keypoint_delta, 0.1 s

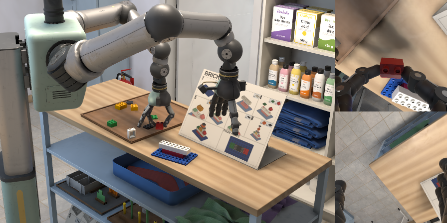R 192 690 1534, 0 100 0, -28 0 96, 126, tips 0 -75 145, 23 74 147, 0 74 147, -23 74 147. L -28 889 1947, 0 100 0, 99 0 -12, 25, tips 0 22 144, 23 -79 145, 0 -20 146, -23 -81 144. Base. Camera 1835, 0 39 92, 100 -1 0

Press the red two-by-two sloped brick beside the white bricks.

R500502499 L514499480484501506514501493t500475489i500500500m500539479r500500500 B500500500
